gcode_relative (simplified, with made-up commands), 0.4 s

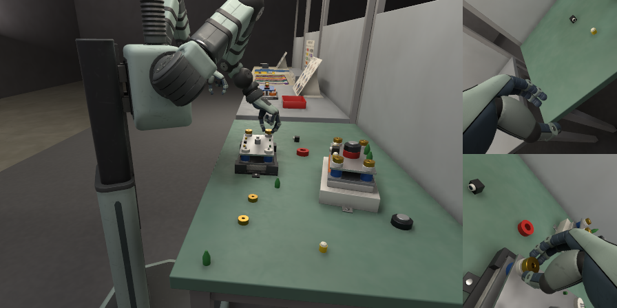R 423 -26 946, 0 -1 -100, 77 -64 0, 20, tips 13 23 104, 21 55 105, 5 55 106, -8 36 47. L 373 390 1015, 0 -1 -100, -94 34 -1, 37, tips 12 -15 105, 20 -64 105, 5 -64 105, -8 -34 55. Base. Camera -75 -910 1248, 35 86 -37, 93 -37 1

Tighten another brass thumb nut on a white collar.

T1 G91 G1 X0.7 Y-0.5 Z-0.2 A-0.1 B-0.1 C9.5 S23.4
T1 M100 (thumb) 0.5 -5.0 1.0
T1 M100 (index) 0.3 4.6 0.7
T1 M100 (middle) 0.1 4.0 0.7
T2 G91 G1 X0.2 Y-0.4 Z0.1
